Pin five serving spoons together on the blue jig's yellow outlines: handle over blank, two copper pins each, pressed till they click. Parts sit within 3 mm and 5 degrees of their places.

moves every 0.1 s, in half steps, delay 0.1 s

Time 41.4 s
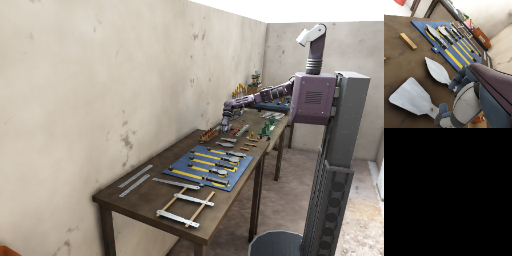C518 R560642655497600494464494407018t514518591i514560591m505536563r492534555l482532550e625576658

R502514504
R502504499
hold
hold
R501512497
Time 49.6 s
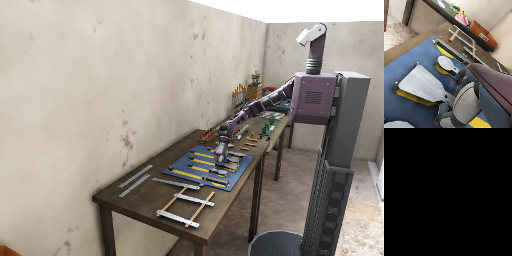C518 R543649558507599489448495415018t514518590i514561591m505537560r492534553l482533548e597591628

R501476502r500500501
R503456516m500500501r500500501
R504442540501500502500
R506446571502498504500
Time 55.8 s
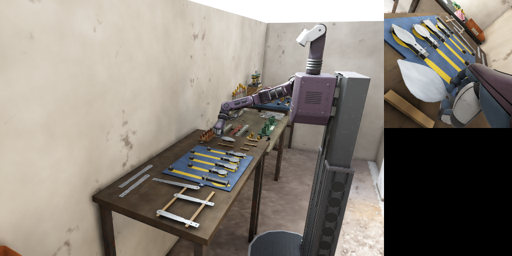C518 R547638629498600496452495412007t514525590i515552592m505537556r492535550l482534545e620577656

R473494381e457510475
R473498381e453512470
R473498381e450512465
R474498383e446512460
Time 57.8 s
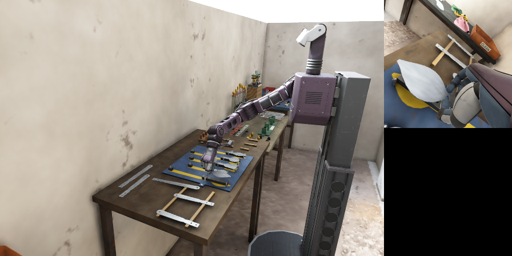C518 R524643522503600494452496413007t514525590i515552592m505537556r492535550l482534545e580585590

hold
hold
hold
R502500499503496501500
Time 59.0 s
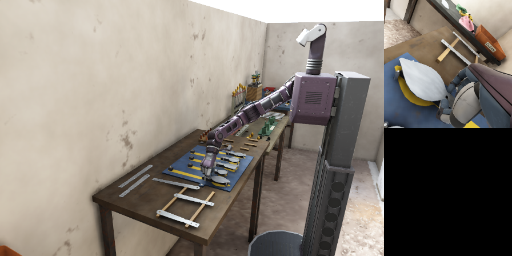C518 R524648522503600495455497411007t515525590i515551592m505537556r492535550l482534546e581587585

R502506499
hold
hold
hold
R501500497505498502500
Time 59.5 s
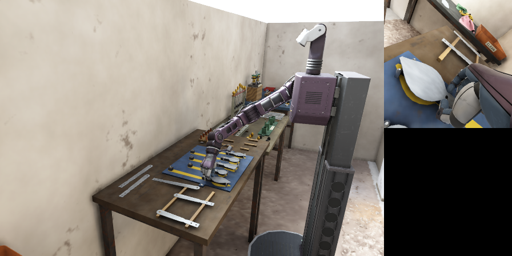C518 R524649522503600495455497411007t515525591i515551592m505537556r492535550l482534546e581587585

R501500497508498503500
R501502497507498501500
hold
hold
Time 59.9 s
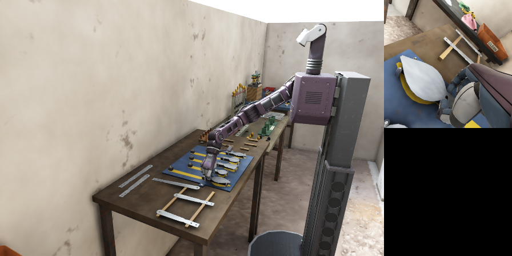C518 R524649522502600499456500410007t516524591i515551591m505537556r492535550l482534546e581586584

hold
Rt500502499i500498499
Rt499500500i500499500
R501502497t500498500i500502500
Rt500495500i500505500
Rt499492501i499509500m500500502r500500501l500500501
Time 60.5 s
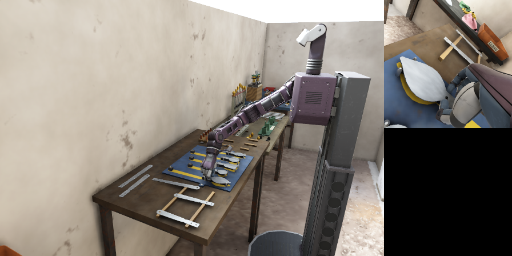C518 R524650522502600499456500410009t515523590i515552591m505537556r492535550l482534546e581586584

R500502500t499492501m500500504r500500502
Rt499498500i499504500m500500504l500500501
Rm500500504r500500502l500500501
R502490499t500502500l500500501
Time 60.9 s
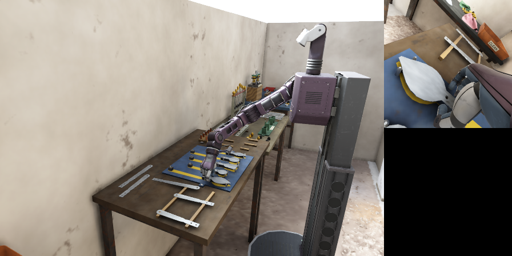C518 R524650522502600499456500410020t514517591i514560592m505537560r492535551l482534547e581586583

R502478499t500501500r500500502l500500501
R502458499l500500501
R502440499r500499503l501499502
R502420499e479460537
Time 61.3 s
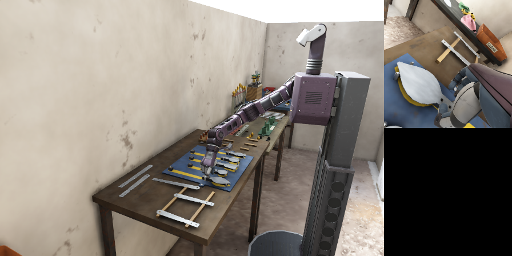C518 R524645522502600499456500410018t514518591i514560592m505537562r492534554l482534548e580585586

R500404500
R502394499
R502392499
R502394499e479438522
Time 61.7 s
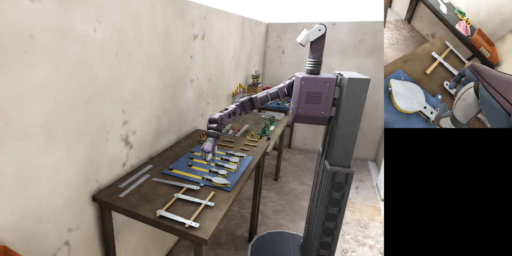C518 R524626522502600499456500410018t514518591i514560592m505537562r492533556l482533550e576577593

R502404499e479430518
R502420499e484438513
R502438499
R501460497500500500500
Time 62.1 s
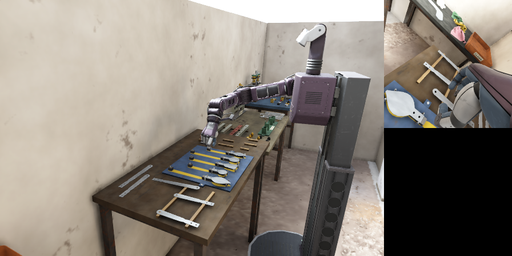C518 R524608522502600499456500410018t514518591i514560592m505537562r492533556l482533550e572564597

hold
hold
R502500499
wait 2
B502505503
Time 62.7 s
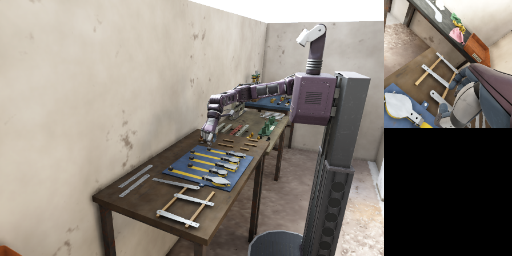C518 R524605522502600499456500410018t514518591i514560592m505537562r492533556l482533550e571562597

B505514507
B509525513
B513535518
B517544523
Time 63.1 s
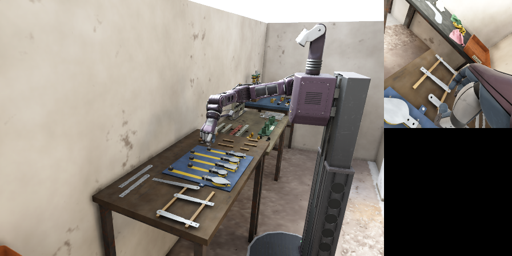C518 R522604516501600499458500409018t514518591i514560592m505537562r492533556l482533550e567562591

B519551527
B521558531
B523563533
B524566535
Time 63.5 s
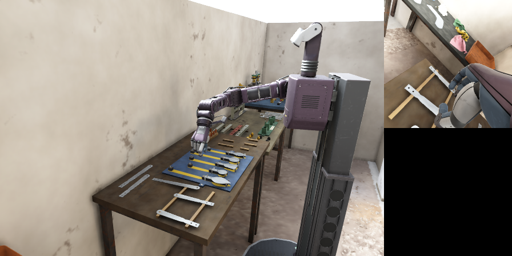C518 R511605489502600499465500406018t514518591i514560592m505537562r492533556l482533550e551562568

B524568536
B524567535
B523566534
B522561532
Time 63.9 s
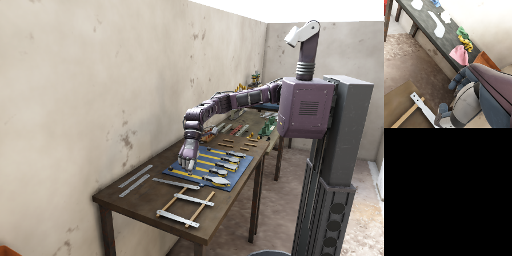C518 R500605451502600500474500403018t514518591i514560592m505537562r492533556l482533550e532562534

B520557531
B519550527
B516542522
B512533517
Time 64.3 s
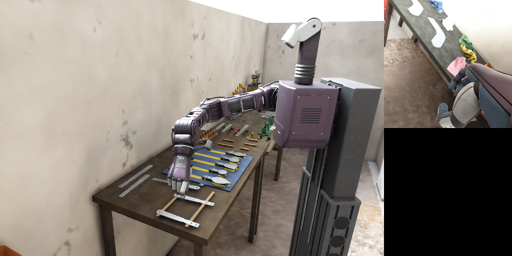C518 R493605418502600500483500402018t514518591i514560592m505537562r492533556l482533550e519561504

B508523512
B505513507
hold
hold
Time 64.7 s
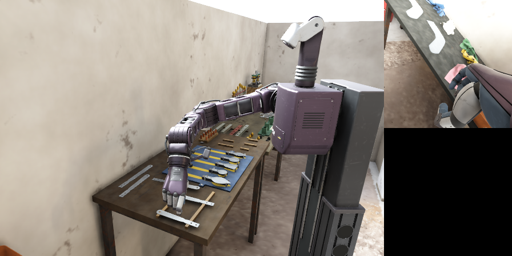C518 R492605403502600500486501401018t514518591i514560592m505537562r492533556l482533550e514561490

hold
hold
hold
hold
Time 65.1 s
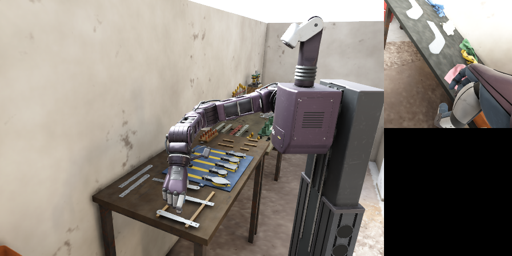C518 R492605404502600500486500401018t514518591i514560592m505537562r492533556l482533550e514562490

R502508499e500508500
R503522501e500524500
R503540501e500540500
R502552499e500550500
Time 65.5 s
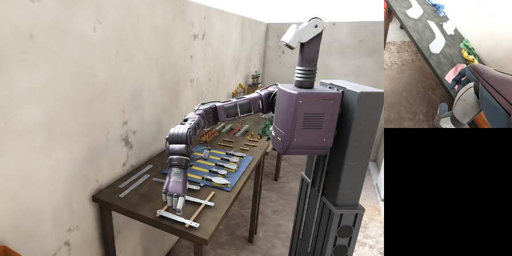C518 R492607404502600500486500401018t514518591i514560592m505537562r492533556l482533550e514563490

R502558499e502554499
R502546499e500546500
R502544499e500546500
R502546499e500548500
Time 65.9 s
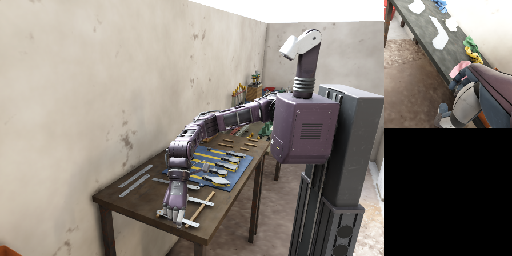C518 R492617404502600500486500401018t514518591i514560592m505537562r492533556l482533550e514573490

R502548499e500548500
R502544499e500544500
R502536499e498538501
R502520499e498526501
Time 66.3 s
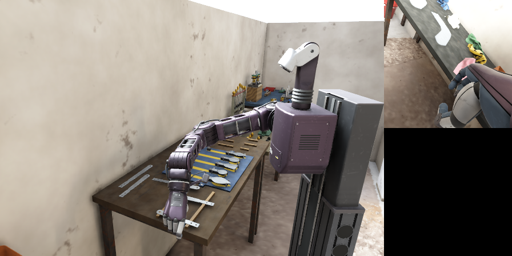C518 R492626404502600500486500401018t514518591i514560592m505537562r492533556l482533550e514582490

hold
hold
hold
hold
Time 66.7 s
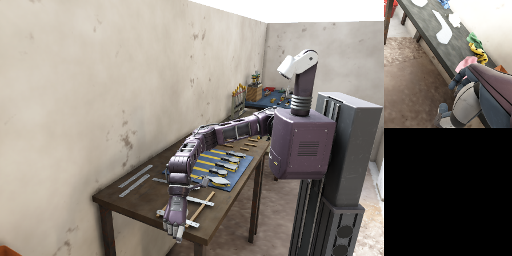C518 R492629404502600500486500401018t514518591i514560592m505537562r492533556l482533550e514585490

hold
R504502516500502500500t500499500i500501500
R508504534500504500500
R511506561498506501500
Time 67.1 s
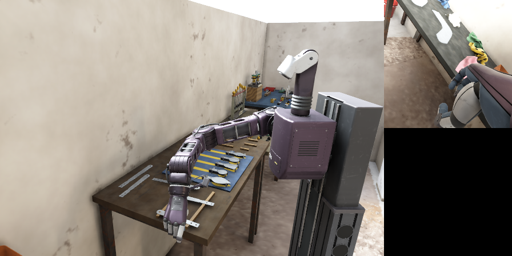C518 R492629405502600500486500401019t514518591i514561592m505537562r492533556l482533550e513586491

R513508581499508503500
R516510600499510503500
R517512608498510501500
R520514613498512501500
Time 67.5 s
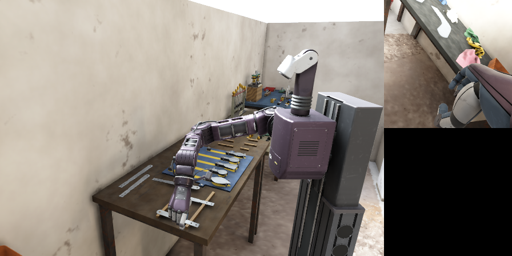C518 R494631422500600499480499402019t514517591i514561592m505537562r492533556l482533550e512587507

R518514614498512501500e525506615
R519514616498512501500e533500614
R519514616500512500500
R521514615500512500500
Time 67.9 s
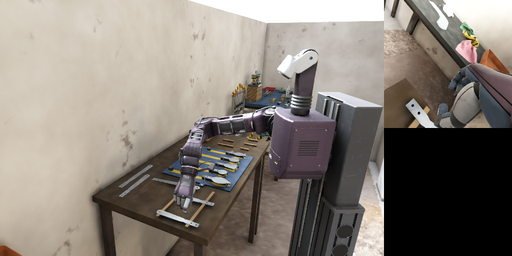C518 R497633444499600497472496404019t514517591i514561592m505537562r492533556l482533550e517589530

R519514611498512501500
R517516612498512501500
R517518612499514503500
R516526600501512502500
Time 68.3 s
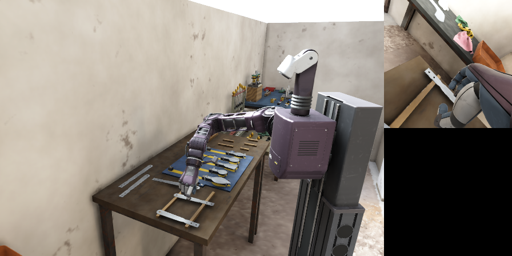C518 R500636467498600495464495407019t514517591i514561592m505537562r492533556l482533550e528590552

R514534579
R510538548500502500500
R505536526
R501524508
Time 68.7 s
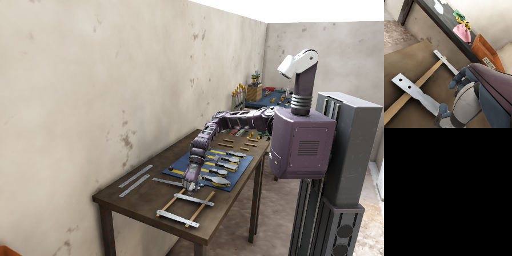C518 R503643481496600495460494409019t514517591i514561592m505537562r492533556l482533550e540590564

hold
hold
hold
R499510498501500497500
R500522500
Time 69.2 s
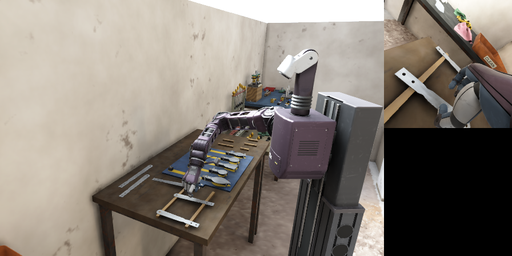C518 R502645482496600495460494409019t514517591i514561592m505537562r492533556l482533550e541591564

R500530500
R500530500
R501524497
R501516497
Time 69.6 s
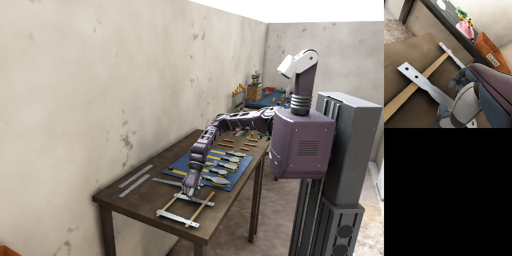C518 R502650482498600496460495409019t514517591i514561592m505537562r492533556l482533550e541593564

hold
hold
hold
Rt500505500i500495500
hold
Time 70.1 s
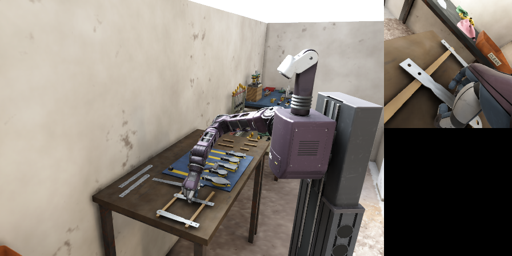C518 R502652482498600496460495409019t514517591i514561592m505537562r492533556l482533550e541594563

R501502497i500495500
Rt500502500i500495500
Rt500502500i500495500
Ri501495500
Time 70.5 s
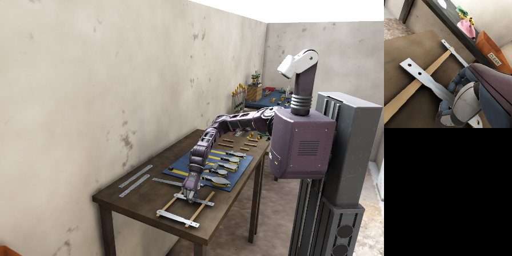C518 R502652482498600496460495409012t514522591i514555592m505537562r492533556l482533550e541595563

Rt500500499i500498499r500500499
Rt500502498i500498498m500500498r500500498l500500498
Rm500500497r500500497
R502496499t501504499i501496499l500500498
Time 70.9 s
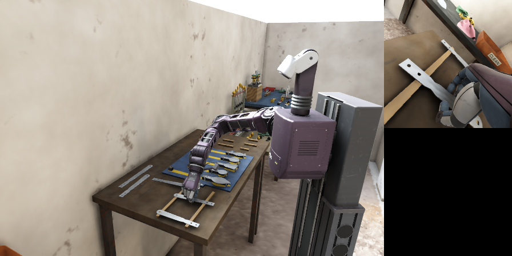C518 R502652482498600496460495409010t514522590i515553592m505537562r492534555l482533549e541595563

R502492499m500500497r500500498l500500498
R500484500r500500498
R499478498m500500497l500500498e497484503
R501476497r499501498l500501499e497484503
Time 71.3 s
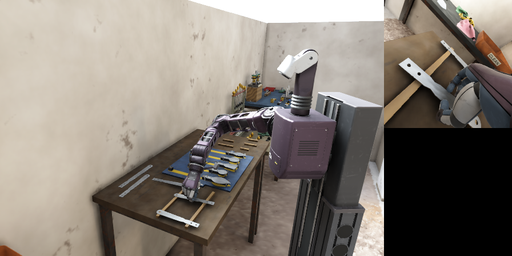C518 R502651482498600496460495409009t515523591i515553592m505537558r492533552l482533546e541594563

R501476497e497484503
R502484499499500498500
hold
R501498497
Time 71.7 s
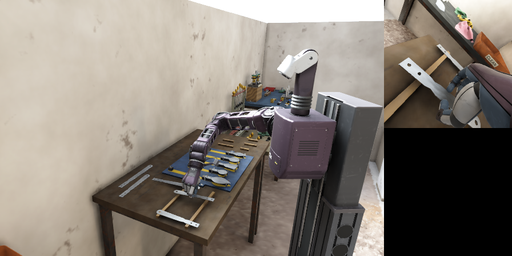C518 R502647482498600495460495409009t515524591i515553592m505537556r491534550l482534545e541591564

R501498497
hold
R502492499
R503480503
R508466518
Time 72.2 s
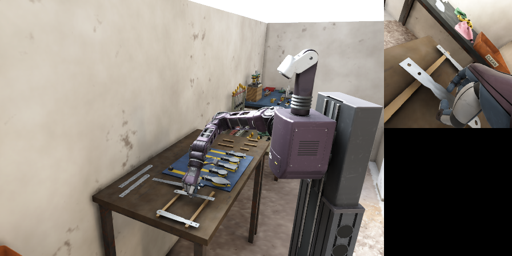C518 R502646482498600495460495409009t515524591i515553592m505537556r491534550l482534545e541591564

R515458539
R525464565
R535476587503502501500
R538486601503504501500
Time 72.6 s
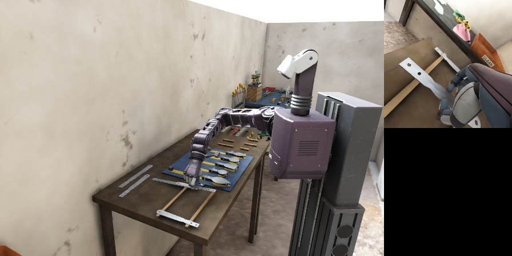C518 R505640490498600495460495409009t515524591i515553592m505537556r491534550l482534545e547586570

R541494607504504498500
R541498607
R541500607
R540500605502502499500
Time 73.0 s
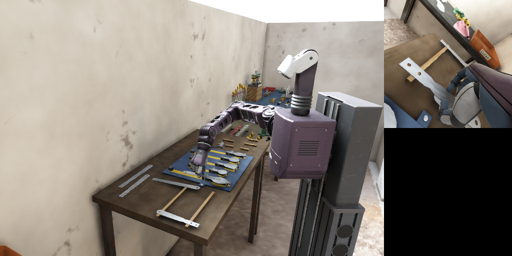C518 R512638511498600497458496409009t515524591i515553592m505537556r491534550l482534545e566579580

R540500605
R541500607504502500500
R539500607
R539500607504502498500
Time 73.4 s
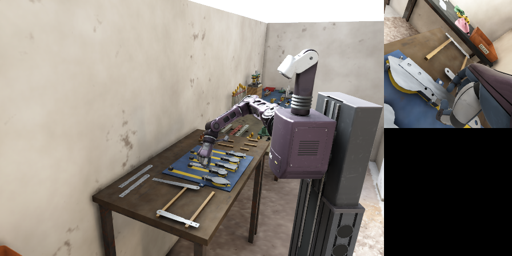C518 R520638532498600498456497410009t515524591i515553592m505537556r491534550l482534545e584572583

R538500605e560482498
R539498607502502499500
R539498607
R540500605504502500500
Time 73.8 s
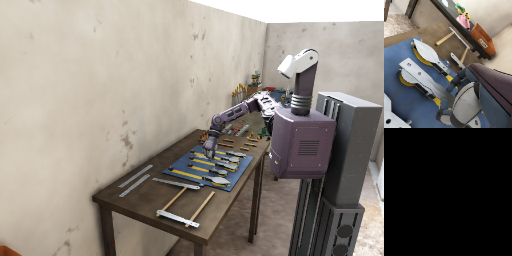C518 R528638553498600499455498411009t515524591i515553592m505537556r491534550l482534545e596568583

R538500605
R539500607504502498500
R539498607
R539500607504502498500
